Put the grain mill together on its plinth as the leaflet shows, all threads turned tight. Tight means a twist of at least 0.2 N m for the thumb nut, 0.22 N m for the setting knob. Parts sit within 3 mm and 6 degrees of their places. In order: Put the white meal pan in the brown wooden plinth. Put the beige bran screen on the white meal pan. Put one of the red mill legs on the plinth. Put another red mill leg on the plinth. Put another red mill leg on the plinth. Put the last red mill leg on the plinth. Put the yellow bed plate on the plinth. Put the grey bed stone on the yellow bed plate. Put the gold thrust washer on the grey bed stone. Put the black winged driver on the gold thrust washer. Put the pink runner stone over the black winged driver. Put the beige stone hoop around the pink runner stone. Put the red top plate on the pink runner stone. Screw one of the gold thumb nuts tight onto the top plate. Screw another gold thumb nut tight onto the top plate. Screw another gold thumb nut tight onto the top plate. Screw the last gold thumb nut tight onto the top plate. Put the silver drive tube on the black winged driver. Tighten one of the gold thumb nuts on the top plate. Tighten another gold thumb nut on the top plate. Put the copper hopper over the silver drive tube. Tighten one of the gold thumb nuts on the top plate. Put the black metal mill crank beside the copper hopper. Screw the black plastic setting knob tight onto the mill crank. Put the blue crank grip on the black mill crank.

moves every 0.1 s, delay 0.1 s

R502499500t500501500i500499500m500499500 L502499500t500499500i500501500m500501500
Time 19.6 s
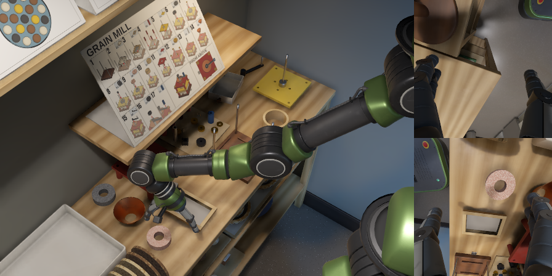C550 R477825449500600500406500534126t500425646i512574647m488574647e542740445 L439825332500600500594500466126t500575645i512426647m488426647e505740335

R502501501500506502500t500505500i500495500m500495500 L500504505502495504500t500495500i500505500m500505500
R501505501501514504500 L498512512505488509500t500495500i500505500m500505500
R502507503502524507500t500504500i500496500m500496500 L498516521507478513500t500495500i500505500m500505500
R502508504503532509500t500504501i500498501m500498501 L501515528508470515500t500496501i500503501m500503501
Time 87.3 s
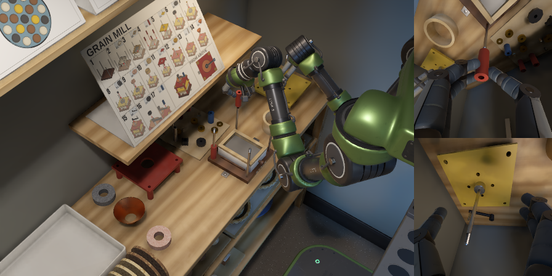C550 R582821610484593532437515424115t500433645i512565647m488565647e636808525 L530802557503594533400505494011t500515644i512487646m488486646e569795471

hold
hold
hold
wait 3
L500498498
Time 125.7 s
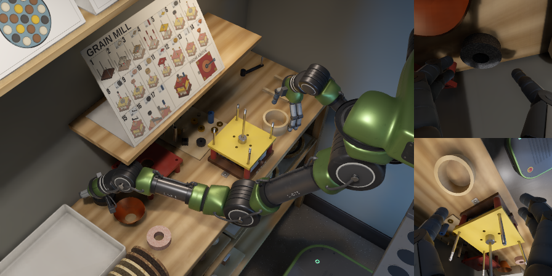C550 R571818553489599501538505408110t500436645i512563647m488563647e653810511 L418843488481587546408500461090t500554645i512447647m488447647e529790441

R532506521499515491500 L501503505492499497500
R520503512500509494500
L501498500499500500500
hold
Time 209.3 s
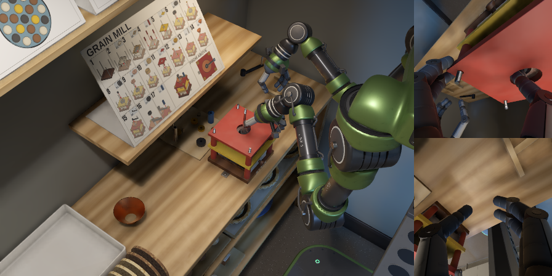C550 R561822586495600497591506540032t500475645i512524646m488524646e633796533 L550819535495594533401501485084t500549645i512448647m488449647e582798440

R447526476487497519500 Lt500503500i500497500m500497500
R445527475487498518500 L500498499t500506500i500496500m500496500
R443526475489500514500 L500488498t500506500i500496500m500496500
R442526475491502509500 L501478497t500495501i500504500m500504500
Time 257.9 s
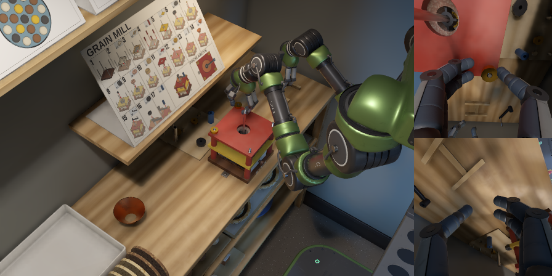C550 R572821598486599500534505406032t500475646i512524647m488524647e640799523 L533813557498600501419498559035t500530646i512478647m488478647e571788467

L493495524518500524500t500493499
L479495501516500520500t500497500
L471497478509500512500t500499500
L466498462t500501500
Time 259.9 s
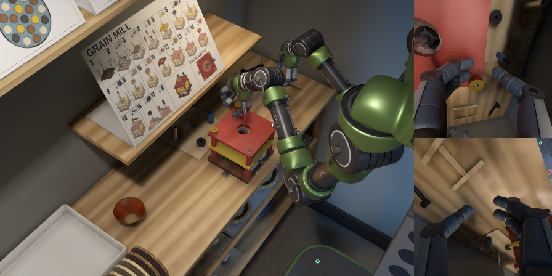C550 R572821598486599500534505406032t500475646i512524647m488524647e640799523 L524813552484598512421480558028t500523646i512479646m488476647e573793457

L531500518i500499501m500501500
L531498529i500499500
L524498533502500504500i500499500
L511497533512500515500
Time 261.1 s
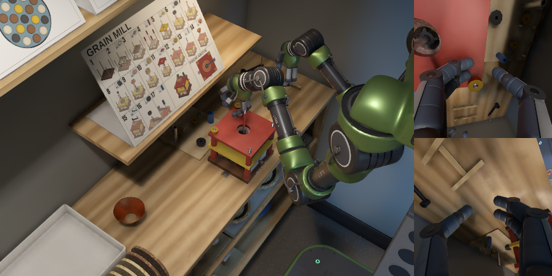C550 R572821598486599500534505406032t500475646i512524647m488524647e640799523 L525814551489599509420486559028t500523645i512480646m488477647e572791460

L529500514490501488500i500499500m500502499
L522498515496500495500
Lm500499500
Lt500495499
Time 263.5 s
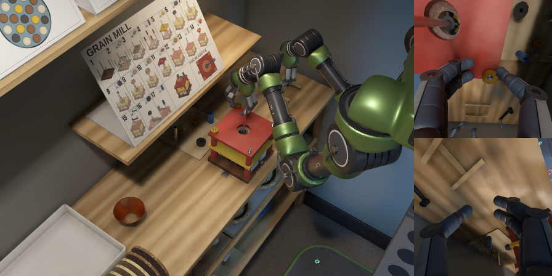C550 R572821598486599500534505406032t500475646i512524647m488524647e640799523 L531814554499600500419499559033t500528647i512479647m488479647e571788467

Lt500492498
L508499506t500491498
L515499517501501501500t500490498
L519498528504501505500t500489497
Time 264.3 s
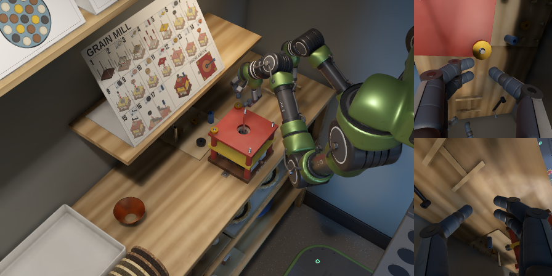C550 R573821599486599500534505406032t500475646i512524647m488524647e641799523 L534813565482597513422478558021t500517644i512478647m488479647e575788468

L466498462
R498499498 L468501457497500498500t500503501
L486505462488500487500i500513498
L498507465479500480500i500513497
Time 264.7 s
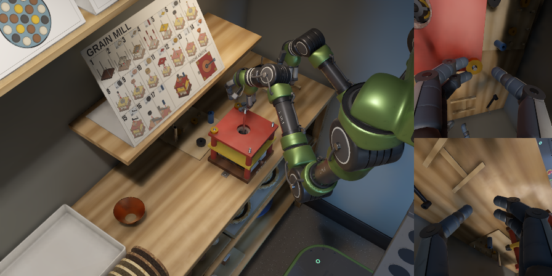C550 R574821600486599500533504406032t500475646i512524647m488524647e641799523 L528812559480596519422472557032t500522645i512472648m488474647e575792459

L514505487483502480500i500506499
L524500510490502487500i500500501
L522499517i500498501
Li500498500
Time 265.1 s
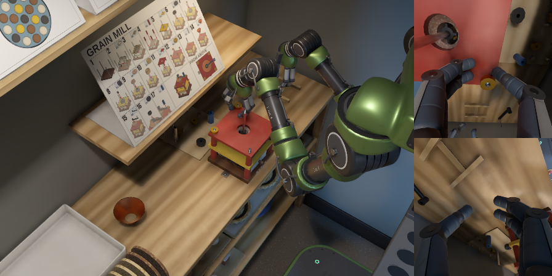C550 R571821597486599500534505406032t500475646i512524647m488524647e640799522 L530814553499600502419498559026t500522645i512480647m488478647e571789464

hold
Li500499500
Lt500495499
Lt500494499
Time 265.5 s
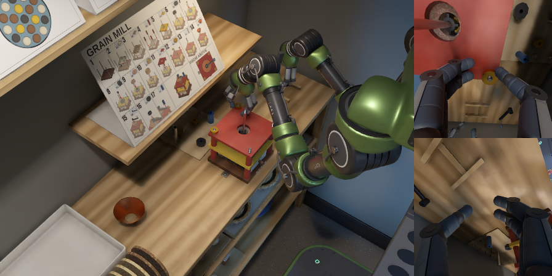C550 R572821598486599500534505406032t500475646i512524647m488524647e640799523 L531814554499600500419499559031t500527646i512479646m488478647e571788467

L503499507t500493499
L498499512
L497499513501492500500t500492498
L499499510501478500500
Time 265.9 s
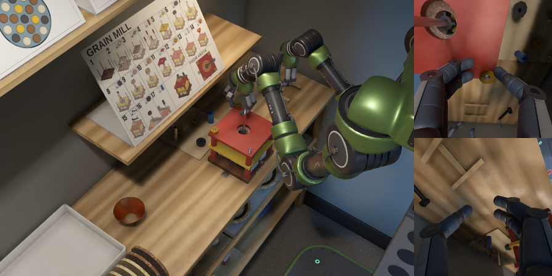C550 R572821598486599500534505406032t500475646i512524647m488524647e640799523 L530814556499600500419499559029t500524646i512478647m488478647e570787468

L500500503501466501500
L500499499502460502500
L500499498502458502500
L500499497501458502500
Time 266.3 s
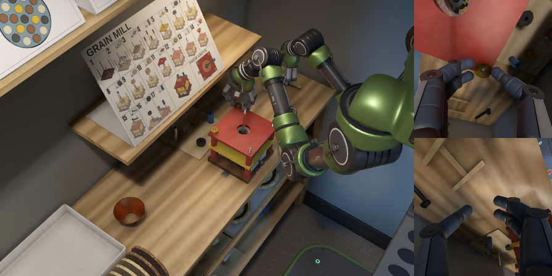C550 R573821599486599500534505406032t500475646i512524647m488524647e641799523 L530814558498600501403498525025t500521645i512478647m488478647e571785473

L500499498501457502500t500498500
L500499498500458502500t500499500i500502500m500502500
L500498499500467502500t500501501i500505500m500505500
L500499499t500502501i500505500m500505500
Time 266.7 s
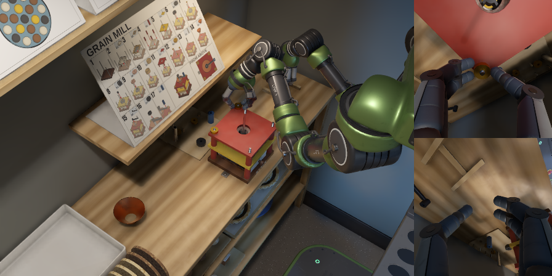C550 R572821598486599500534505406032t500475646i512524647m488524647e640799523 L530814558496600501403496477024t500520645i512479647m488479647e570780479

Li500505500m500505500
Lt500501500i500505500m500506500
L500499498t500498499i500501499m500501499
Lt500489496i500507497m500508497
Lt500478491i500516493m500516493
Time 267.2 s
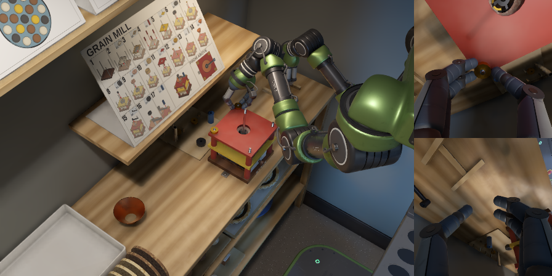C550 R572821598486599500534505406032t500475646i512524647m488524647e640799523 L530814558495600500406495466020t500521645i512484647m488483647e570778482

Lt500470484i500524489m500525488
Lt500471484i500524489m500525488
Lt500475487i500522490m500523489
Lt500480491i500518493m500520492
Lt500479490i500519492m500521491
Lt500481492i500517493m500519492
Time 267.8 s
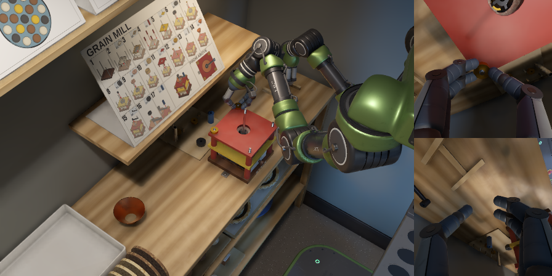C550 R572821598486599500534505406032t500475646i512524647m488524647e640799523 L530814558495600500406495466015t500517644i512485646m488485646e570778482

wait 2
L500499498500507500500
L500499498500515500500
L500499498500521500500
L500499497501524500500t500477489i500520491m500521490
L500499497501525500500t500474487i500522490m500523489
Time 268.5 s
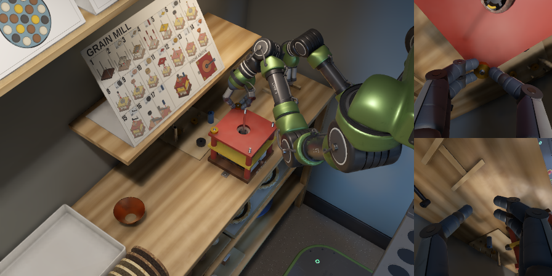C550 R572821599486599500534505406032t500475646i512524647m488524647e640799523 L530814558495600500402495479015t500517644i512485646m488485646e570779480

L501499497500524500500t500472485i500525488m500525488
L501499496500520501500m500524488
L500499498500498500500
hold
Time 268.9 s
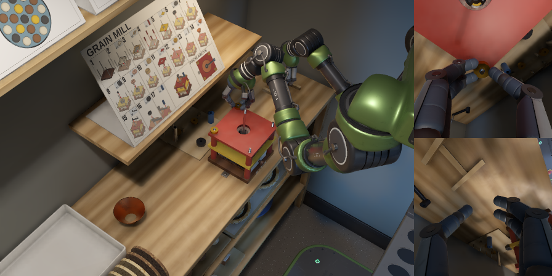C550 R572821599486599500534505406032t500475646i512524647m488524647e640799523 L530814558495600502400495504014t500517644i512485646m488486646e571783476

hold
hold
hold
Lt500478489i500521490m500520491
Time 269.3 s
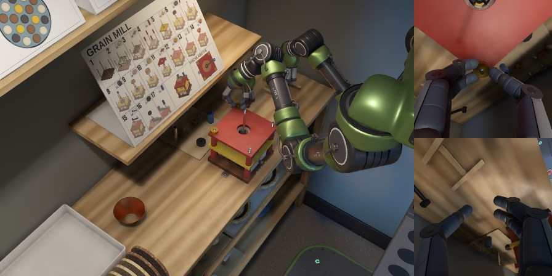C550 R572821598486599500534505406032t500475646i512524647m488524647e640799523 L530814558495600502400495496016t500517644i512484646m488485646e571782477

Lt500491497i500508497m500508497
Lt500501500i500499500m500499500
Lt500502500i500498500m500498500
Lt500503500i500498500m500497500
Lt500503500i500497500m500497500
Lt500506501i500494500m500493500
Lm500493500
Lt500502501
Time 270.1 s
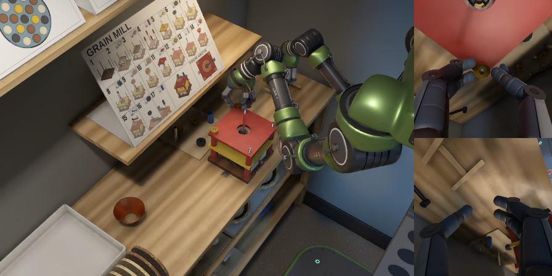C550 R572821598486599500534505406032t500475646i512524647m488524647e640799523 L530814558495600502400495497025t500522644i512480647m488480647e571782477

Lt500501501i500499500m500498500
L501498499501500501500
L501493498505500506500m500501500
L502486497510499512500
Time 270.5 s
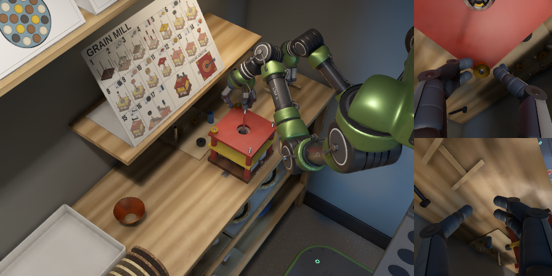C550 R572821599486599500534505406032t500475646i512524647m488524647e640799523 L530813558494600503400494497032t500525645i512476647m488475647e571782476

L501477490512493513500
L499471481512486509500i500499500
L488470471512476504500
L475474463512468500500
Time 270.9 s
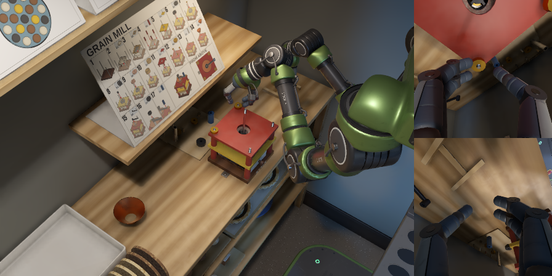C550 R572821598486599500534505406032t500475646i512524647m488524647e640799523 L530806555482597514402483486032t500525645i512476647m488476647e574786471

L462481457511467498500t500501500
L456488453509471497500
L455496450506481496500
L458502446502490496500
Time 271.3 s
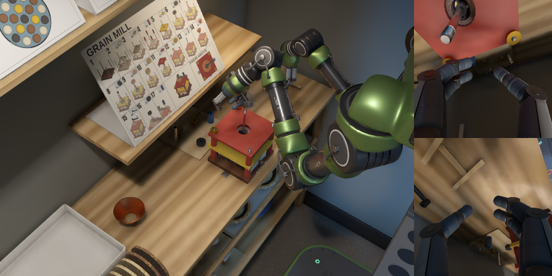C550 R572821599486599500534505406032t500475646i512524647m488524647e640799523 L517800541478596519413489451033t500526646i512475647m488476647e571788467

L462508444499500495500
L466514442496508494500
L469519442494514493500
L472523442493518493500
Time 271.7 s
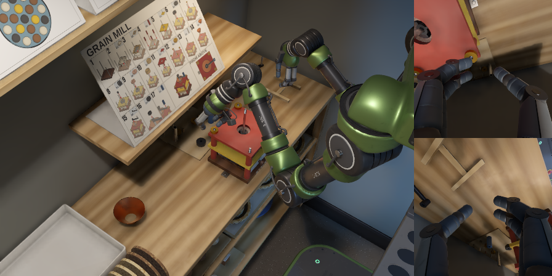C550 R572821598486599500534505406032t500475646i512524647m488524647e640799523 L505803523484597518413495452033t500526646i512475647m488476647e566791457

L474526442492521494500
L476527443491522495500
L478528444490523496500
L479527447490523496500
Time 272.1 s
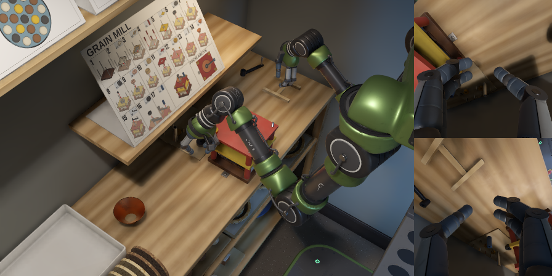C550 R572821598486599500534505406032t500475646i512524647m488524647e640799523 L496812504495599511403498474033t500526646i512475647m488476647e566795445

L483523456491519497500
L487518466493515498500
L493510479495509500500
L497505489
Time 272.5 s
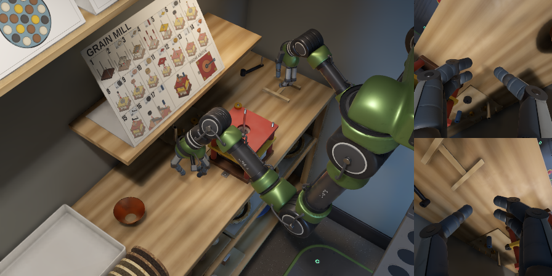C550 R572821598486599500534505406032t500475646i512524647m488524647e640799523 L490820489501600502400501496033t500526646i512475647m488476647e568797438

hold
hold
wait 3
L501499501
hold
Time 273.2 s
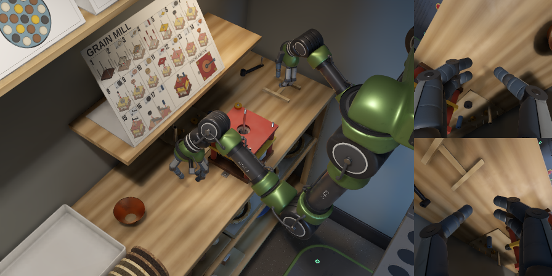C550 R572821598486599500534505406032t500475646i512524647m488524647e640799523 L490821488500600500400500498033t500526646i512475647m488476647e569797437

hold
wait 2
L501499499
Re498503502 Le498503501
R501498499e497507503 Le497507502
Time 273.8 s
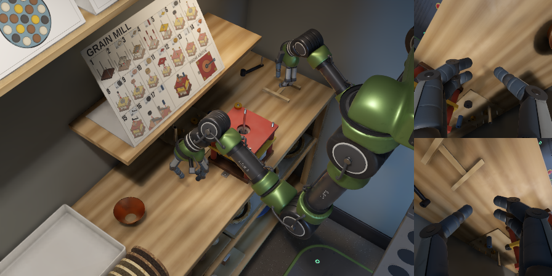C550 R572821598486599500534505406032t500475646i512524647m488524647e640799523 L490821488500600500400500498033t500526646i512475647m488476647e569797437

Re495512505 Le495511504
Re494516506 Le494515505
Re493519508 Le492518506
Re492521509 Le491520508
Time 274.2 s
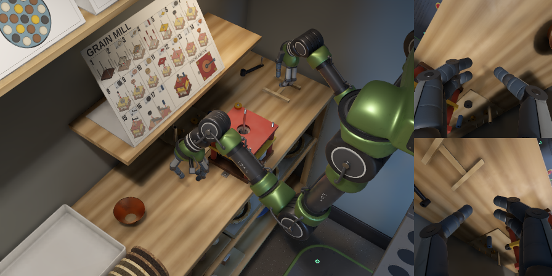C550 R572821598486599500534505406032t500475646i512524647m488524647e639802524 L490821488500600500400500498033t500526646i512475647m488476647e568800437

Re491522510 Le490522508
Re490522511 Le489522509
Re490522511 Le489521509
Re490520510 Le490519509
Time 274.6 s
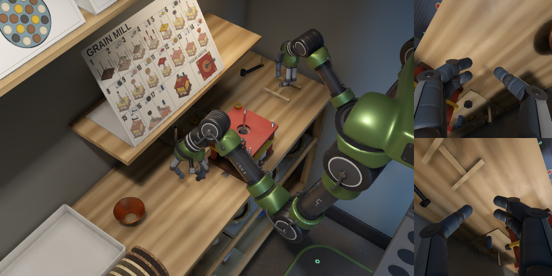C550 R572821598486599500534505406032t500475646i512524647m488524647e637809526 L490821488500600500400500498033t500526646i512475647m488476647e565808440

R500500500e491517509 Le491516508
Re493513507 Le493513506
L501500499
hold
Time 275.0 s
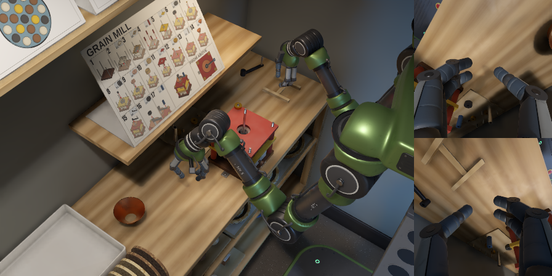C550 R572821598486599500534505406032t500475646i512524647m488524647e634815529 L490821488500600500400500498033t500526646i512475647m488476647e562814442

L501500499
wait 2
R486502496502498504500
R471504493504497507500
R454506489506495511500
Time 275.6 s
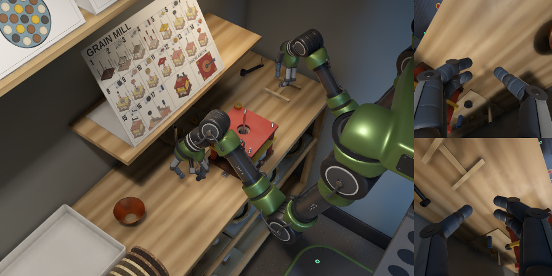C550 R571821598485599500534505406032t500475646i512524647m488524647e634816530 L490821488500600500400500498033t500526646i512475647m488476647e562814443

R445506488506494514500
R440507486506494516500
R438506486506494516500
R438506485506494516500
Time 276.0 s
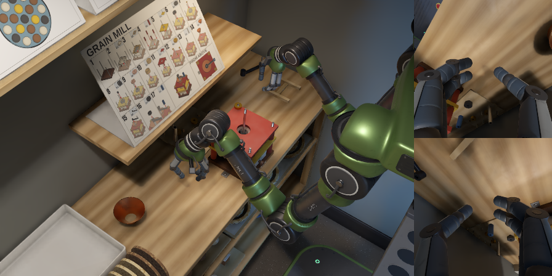C550 R554823595472596505539516409032t500475646i512524647m488524647e633816527 L490821488500600500400500498033t500526646i512475647m488476647e562814443

R438505484505494515500
R438505482504494515500
R438505479503495514500
R440505476502495512500
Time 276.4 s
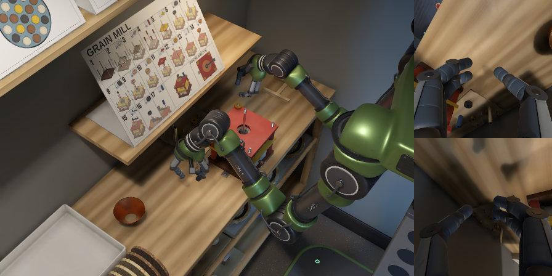C550 R533825590455589508541528413032t500475646i512524647m488524647e630816526 L490821488500600500400500498033t500526646i512475647m488476647e562814443

R441505472502495509500
R444507468502494506500
R447510464502493503500
R452519464501492497500
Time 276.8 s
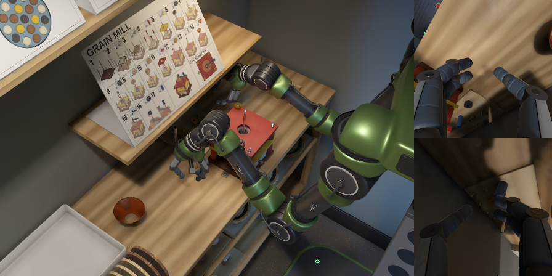C550 R512827581446584507542535416032t500475646i512524647m488524647e623814526 L490821488500600500400500498033t500526646i512475647m488476647e562814443

R456528469501490491500
R464535483500489482500
R473536497499488476500
R483528507498490475500
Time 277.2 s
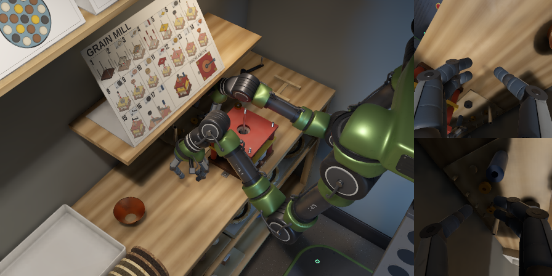C550 R497836571452588503554532422032t500475646i512524647m488524647e612810526 L490821488500600500400500498033t500526646i512475647m488476647e562814443

R491519510498492479500
R497509507499496487500
hold
R501499501
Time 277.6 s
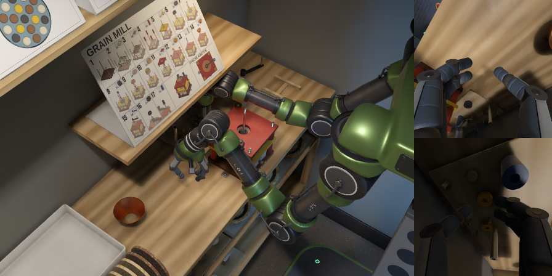C550 R492844573476597498567515428032t500475646i512524647m488524647e598801531 L490821488500600500400500498033t500526646i512475647m488476647e562814443

hold
R501499500
hold
hold
hold
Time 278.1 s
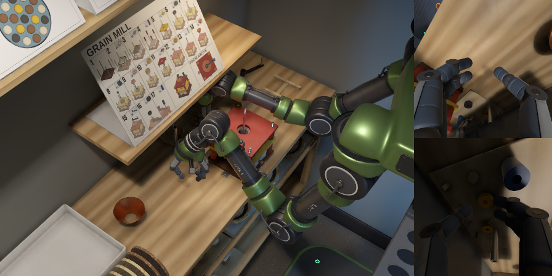C550 R492844574477597498568514428032t500475646i512524647m488524647e598801532 L490821488500600500400500498033t500526646i512475647m488476647e562814443

R502499500
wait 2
R501504500498500497500
R501507500496500495500
R500509501495500493500
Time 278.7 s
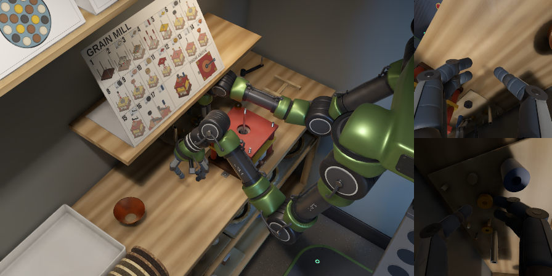C550 R493845574479598497568512428032t500475646i512524647m488524647e598801532 L490821488500600500400500498033t500526646i512475647m488476647e562814443

R500509501495500493500
R501508500496500494500
R501506500496500495500t500505499i500496500m500496500
R502504500t500506499i500495500m500495500
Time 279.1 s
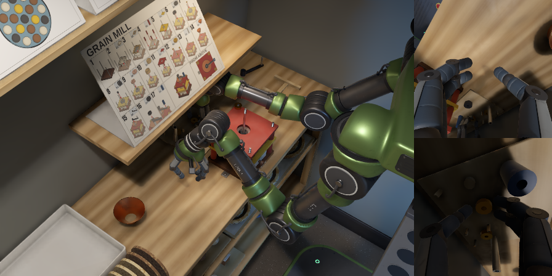C550 R492848574487599491568503427032t500475646i512524647m488524647e593797534 L490821488500600500400500498033t500526646i512475647m488476647e562814443

Rt500506500i500495500m500495500
Rt500505500i500495500m500495500
Rt500505500i500495500m500495500
Rt500499500i500495500m500499500
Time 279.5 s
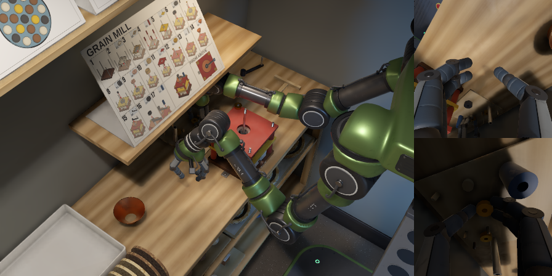C550 R493849574489599489568500427020t500481646i512519647m488519647e592795535 L490821488500600500400500498033t500526646i512475647m488476647e562814443

Rt500502499i500499499m500498499
Rt500508497i500496498m500494498
Rt500514495i500493497m500491497
Rt500512496
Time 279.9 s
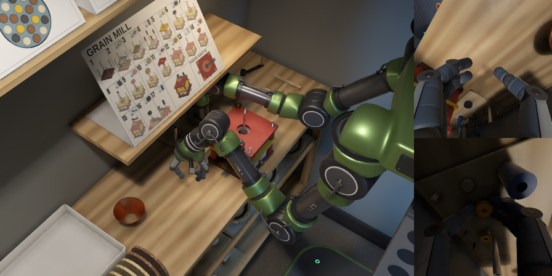C550 R493849574489599489568500427018t500482645i512517646m488519647e592795535 L490821488500600500400500498033t500526646i512475647m488476647e562814443

R501498499
R501495499t500509497m500490497
R500492499
R500490498499502504500
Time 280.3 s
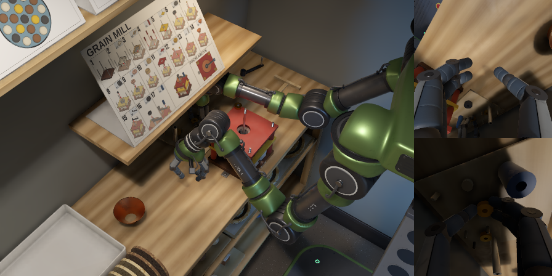C550 R493849574489599489568500427017t500483645i512517646m488519647e592795535 L490821488500600500400500498033t500526646i512475647m488476647e562814443

R501490497498504508500
R503491495497509515500
R504489494496514521500
R508484495495521525500
